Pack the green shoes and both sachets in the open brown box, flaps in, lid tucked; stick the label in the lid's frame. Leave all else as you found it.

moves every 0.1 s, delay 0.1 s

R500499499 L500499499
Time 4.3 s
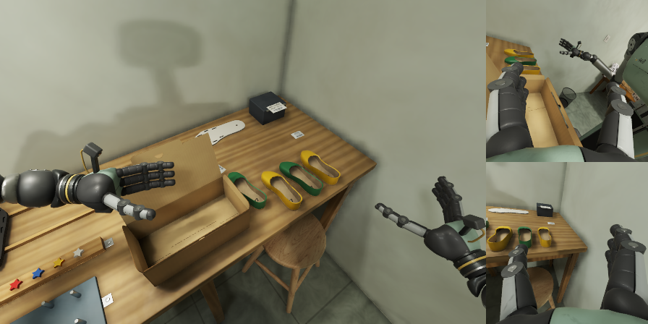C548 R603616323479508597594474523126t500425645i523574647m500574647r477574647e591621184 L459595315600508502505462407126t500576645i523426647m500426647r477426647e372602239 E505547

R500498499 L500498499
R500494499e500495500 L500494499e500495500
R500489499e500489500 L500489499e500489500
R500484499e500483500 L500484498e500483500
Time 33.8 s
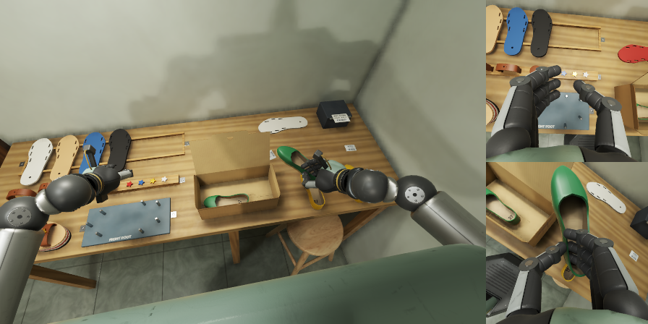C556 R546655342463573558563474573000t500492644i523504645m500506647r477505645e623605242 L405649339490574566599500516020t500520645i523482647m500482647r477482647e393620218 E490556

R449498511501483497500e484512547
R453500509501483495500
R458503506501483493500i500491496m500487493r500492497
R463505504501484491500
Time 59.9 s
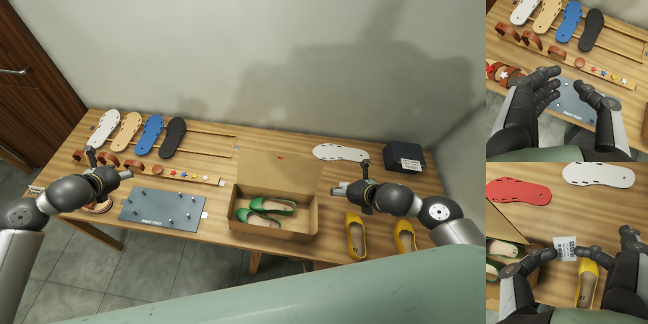C556 R582667328497582557600499507024t500477629i523584642m500518631r477590640e612608211 L405649339490574566599500516020t500520645i523482647m500482647r477482647e393620218 E490556

R456497472499500500500
R450501482496498500500m500494498
R448504490495497499500t500503499i500502499m500496499r500503498
R447505495494496499500i500504497r500504497e488518519
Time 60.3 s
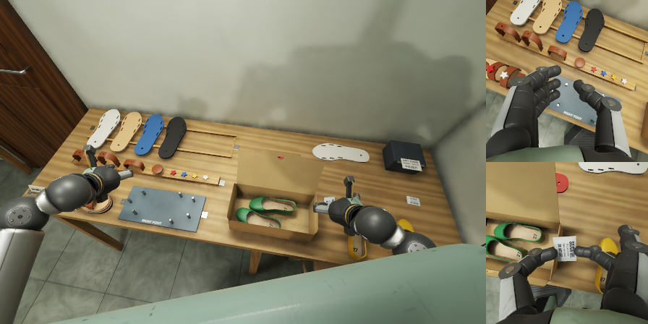C556 R563666318497583555600500507024t500477629i523583643m500518631r477590639e601614206 L405649339490574566599500516020t500520645i523482647m500482647r477482647e394620218 E490556

R447505495494495499500i500506497r500505496e505513535
R449504495494495499500i500505497m500495498e519509554
R451506495494496499500
R456514498493497499500
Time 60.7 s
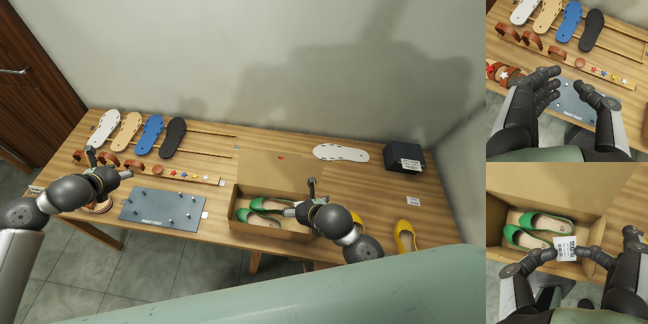C556 R540668316494588547599499514024t500477629i523589639m500518631r477592638e608618229 L405649339490574566599500516020t500520645i523482647m500482647r477482647e394620218 E490556

R462523501492497500500
R471531505492498500500
R484535508492499499500i500501499
R495532508494500500500
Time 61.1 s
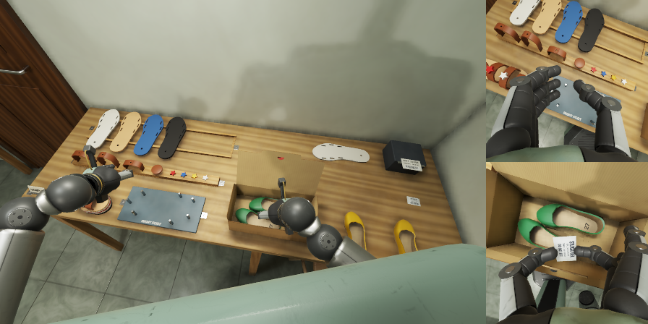C556 R526679318494593536598499517023t500477630i523589639m500518631r477591638e591628232 L405649339490574566599500516020t500520645i523482647m500482647r477482647e394620217 E490556

R499527507497500500500
R502520506t500504498
R502514504500500500500t500503499
R501507501
